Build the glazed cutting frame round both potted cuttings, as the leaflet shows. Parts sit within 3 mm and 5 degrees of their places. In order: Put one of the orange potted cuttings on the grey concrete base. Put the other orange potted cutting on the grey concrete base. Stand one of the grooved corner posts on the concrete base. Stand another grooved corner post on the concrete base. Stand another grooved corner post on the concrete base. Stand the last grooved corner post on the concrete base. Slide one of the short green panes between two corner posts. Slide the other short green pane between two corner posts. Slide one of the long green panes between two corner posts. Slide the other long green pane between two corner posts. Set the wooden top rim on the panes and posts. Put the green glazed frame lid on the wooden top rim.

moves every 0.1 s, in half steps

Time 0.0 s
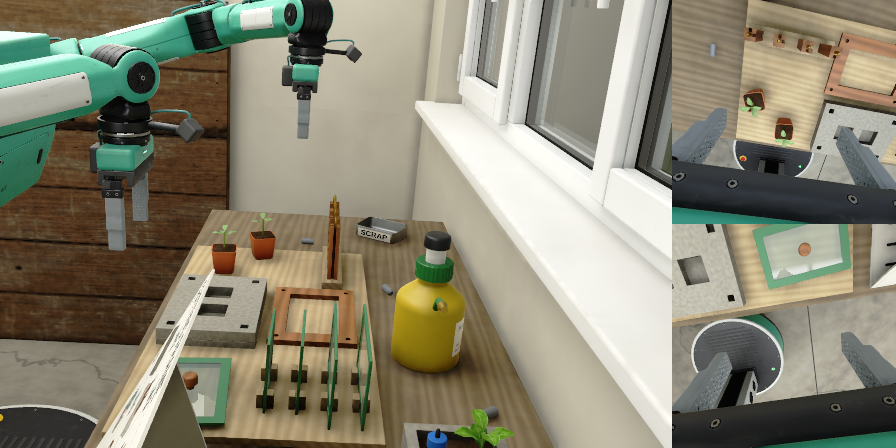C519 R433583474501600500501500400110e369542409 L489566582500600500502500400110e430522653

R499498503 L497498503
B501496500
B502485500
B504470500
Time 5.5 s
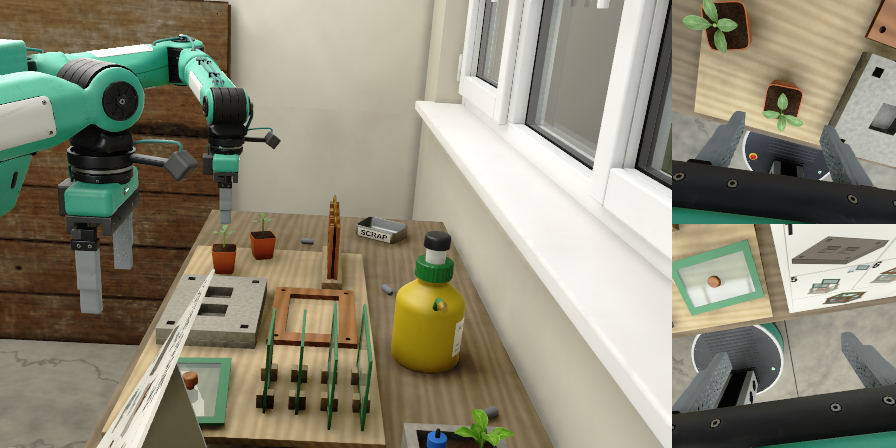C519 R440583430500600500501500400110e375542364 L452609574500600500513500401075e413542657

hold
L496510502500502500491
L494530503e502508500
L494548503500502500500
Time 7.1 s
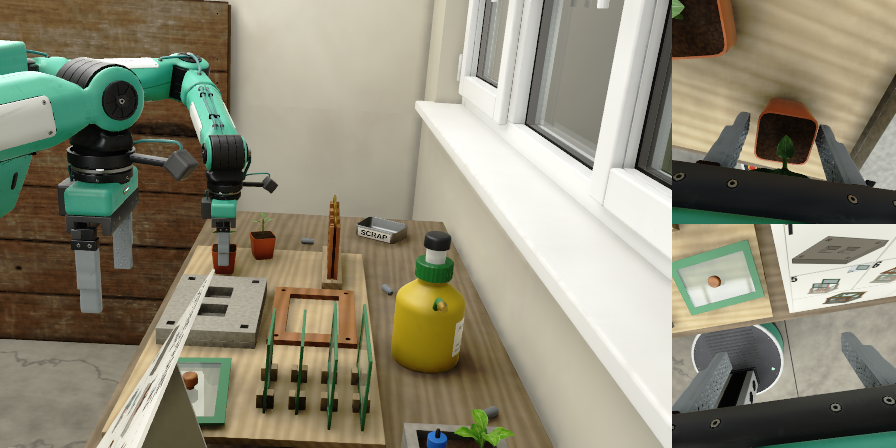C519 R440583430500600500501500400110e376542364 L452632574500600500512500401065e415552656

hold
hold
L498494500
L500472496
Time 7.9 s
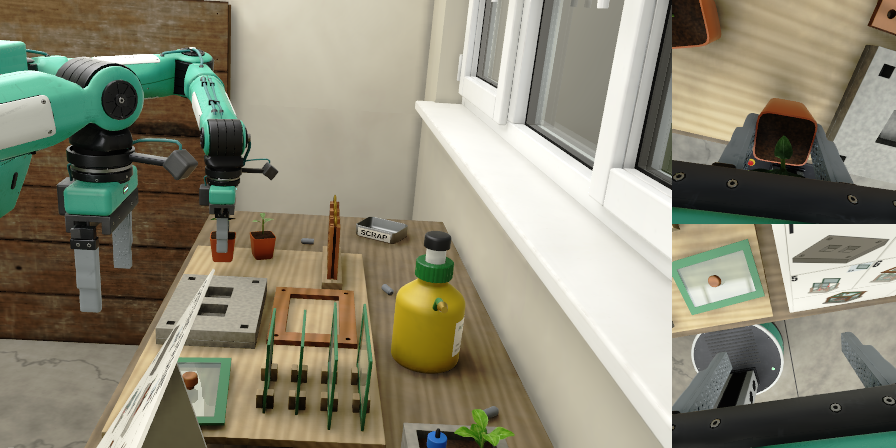C519 R440583430500600500501500400110e375542364 L452622566500600500510500400049e420548651

L507476401
L506482399500506500500
L504486399500506500500
L503488401
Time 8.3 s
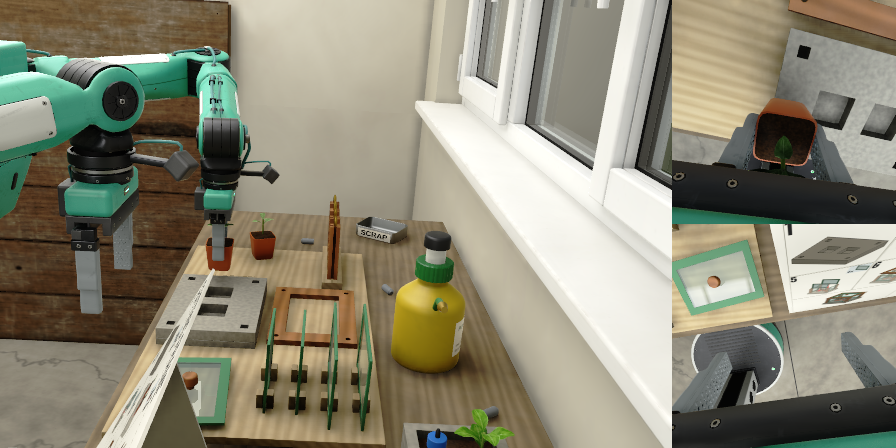C519 R440583430500600500501500400110e376542364 L454618544500600501506501400049e433546633

L505488401498504498500e542496412
L505488403498506498500e537496406
L505490407500506500500e532500411
L504498419500504500500e524504419
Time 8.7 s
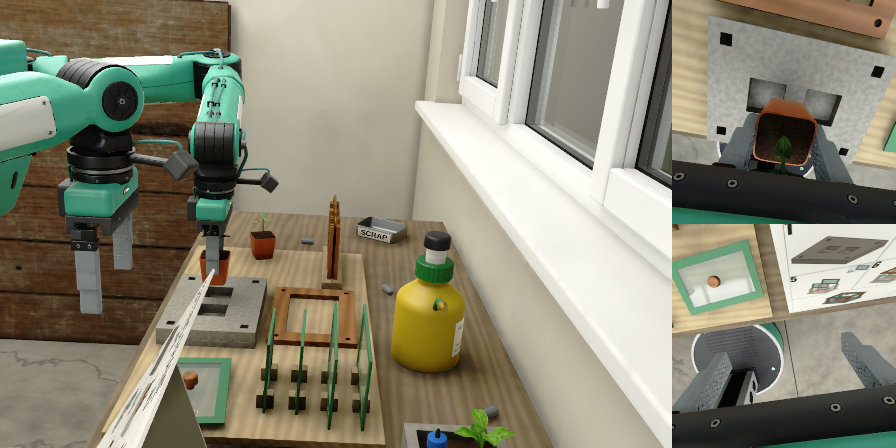C519 R440583430500600500501500400110e375542364 L455616523500600501502501400049e441545613

L504506435498504498500
L501516464
L499520488
L498514500
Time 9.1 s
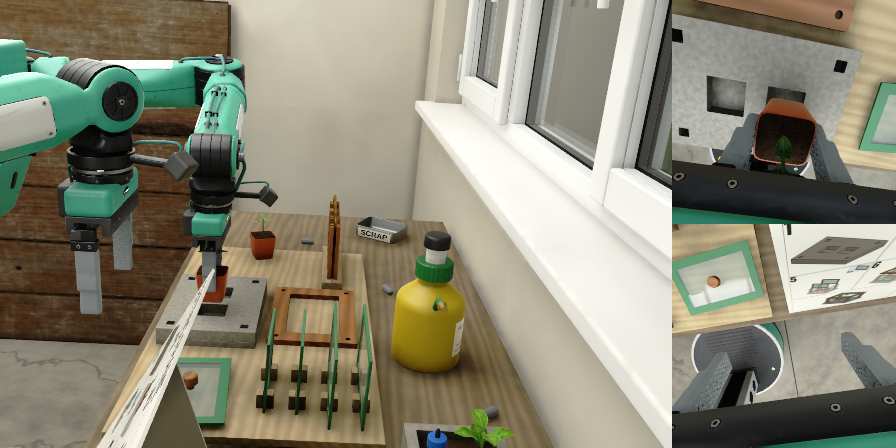C519 R440583430500600500501500400110e376542364 L456619514500600500500500400049e443547605

L498504502
hold
hold
hold
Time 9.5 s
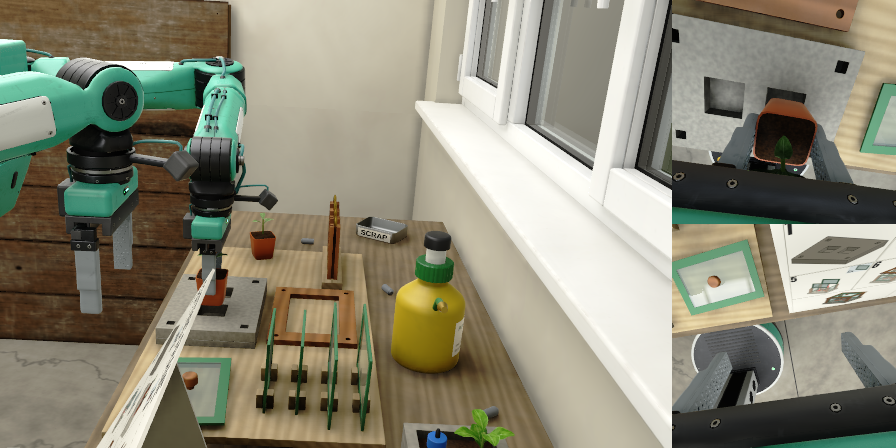C519 R440583430500600500501500400110e375542364 L456620514500600500500500400049e443548605

hold
L498496504
hold
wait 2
L496510502
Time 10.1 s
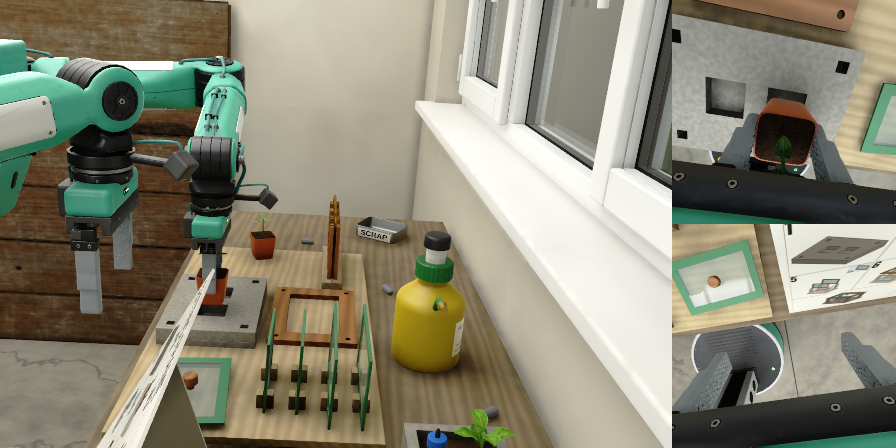C519 R440583430500600500501500400110e376542364 L456620514500600500500500400049e443548605

L496522502
L496526502
L498524502
L498524502
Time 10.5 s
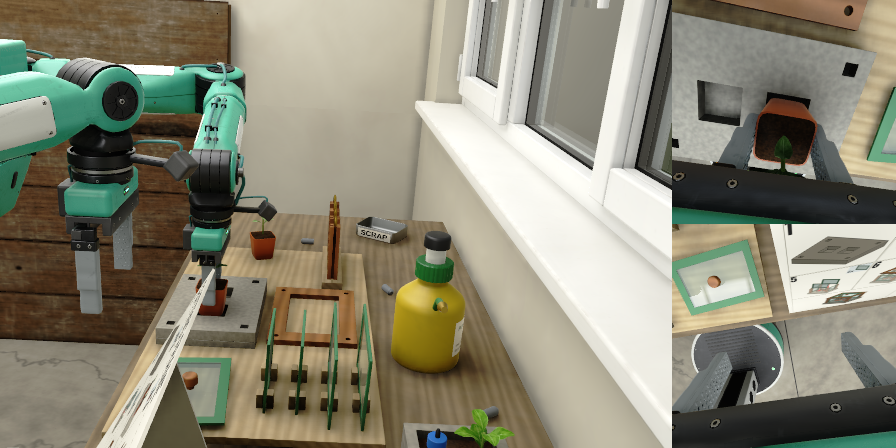C519 R440583430500600500501500400110e376542364 L456626514500600500500500400049e443551605

L498520502
L498512500
L498506500500500500514
hold
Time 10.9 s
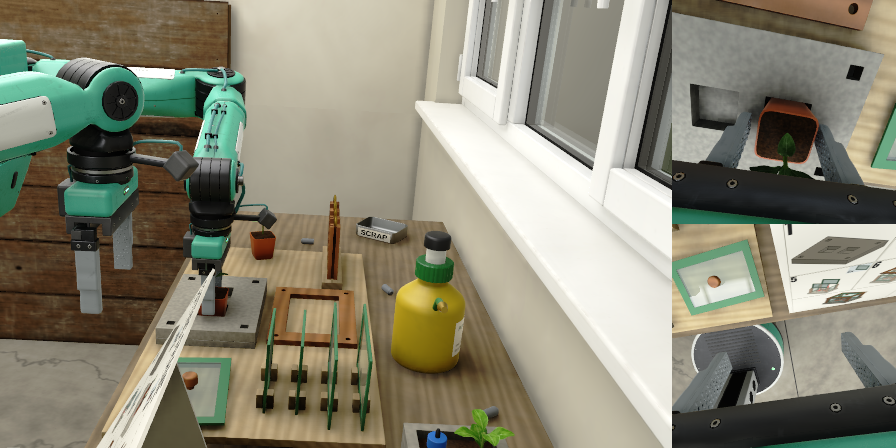C519 R440583430500600500501500400110e376542364 L456628514500600500500500400063e443553604

L498500502
hold
L498494502
L498468502e500478498
L498438502
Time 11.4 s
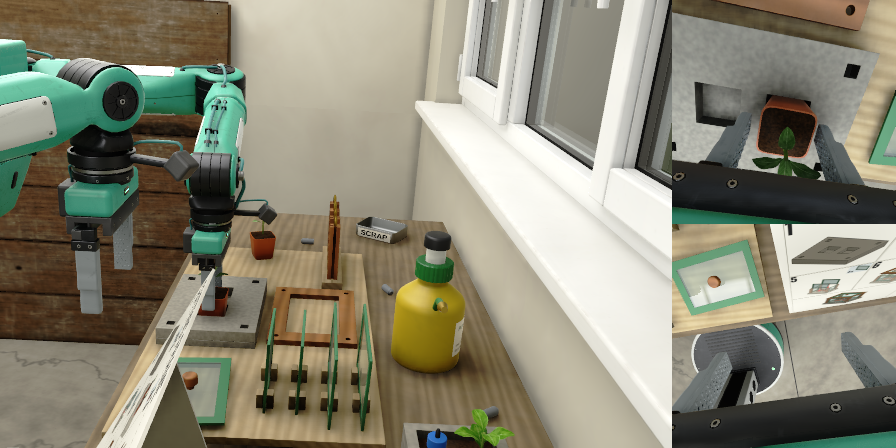C519 R440583430500600500501500400110e376542364 L456624514500600500500500400063e443551604

L499408510500502500500
L500396526500508500511
L508426568500526500500
L516468607500546500500e469486597
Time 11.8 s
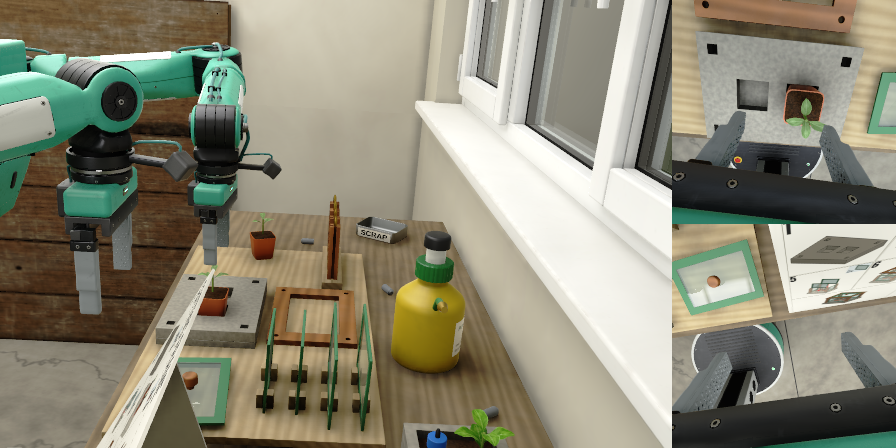C519 R440583429500600500501500400110e376542364 L457608524501600500487500401074e441542612

L520496631500554502500e460496608
L521500633500556500500
L519500631500556500500
L519500631502556500500
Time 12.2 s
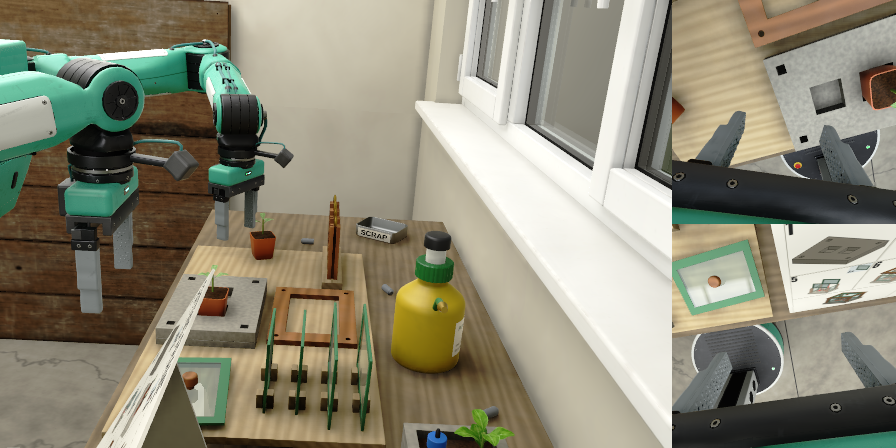C519 R440583430500600500501500400110e375542364 L462608551500600500449500414074e431543636

L521500631502556500500e438504590
L521500631500556500500
L520498627500554500500
L518500621502550500500
